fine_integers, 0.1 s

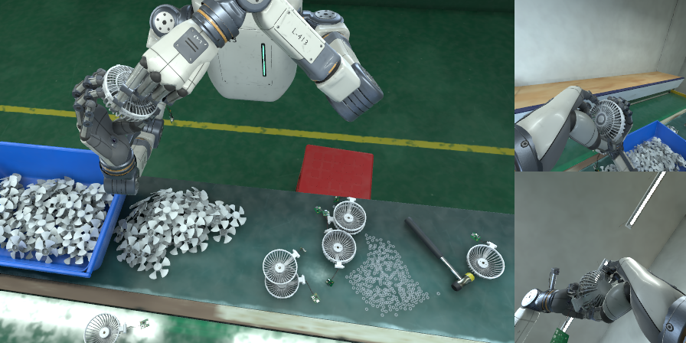R 434 -112 572, -14 74 65, 0 -66 75, 78, tips 15 4 125, 20 97 125, 4 97 125, -12 89 122, -28 91 108. L 433 -98 590, 14 -72 -68, -94 11 -32, 56, tips 15 2 125, 15 -94 126, 6 -45 65, -10 -42 58, -22 -41 52. Camera 797 164 1006, -50 -12 -86, -14 99 -5
43358,-11194,57240,1986,-12682,-28003,7829,1451,373,12473,1993,9748,12490,414,9657,12545,-1234,8911,12182,-2799,9140,10849,43259,-9769,59032,15831,-20480,10197,5623,1486,194,12491,1487,-9384,12553,619,-4474,6473,-1045,-4154,5781,-2192,-4083,5238

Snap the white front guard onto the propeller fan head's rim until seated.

43287,-11068,57410,2017,-12692,-28003,6318,1806,5738,11079,1868,6191,12307,484,7751,12421,-1080,8515,12185,-2798,9142,10871,43262,-9804,58674,15855,-20500,10127,4126,1494,-475,12568,1502,-8515,12620,620,-4482,6475,-1062,-4172,5769,-2142,-4085,5281
